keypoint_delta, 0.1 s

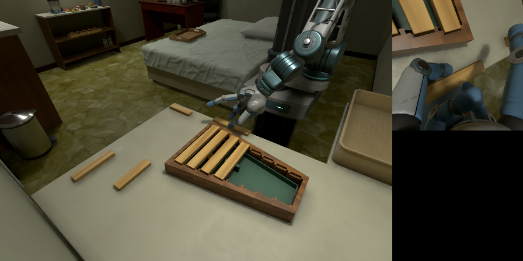R 132 465 638, -54 83 10, 17 0 99, 29, tips 0 -24 158, 107 0 151, 0 24 158, 23 0 98. Base. Camera 507, -1 63 78, 100 1 0

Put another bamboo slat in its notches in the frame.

R499500491499500523514500519i499500500m500500500r500500500 B500500500
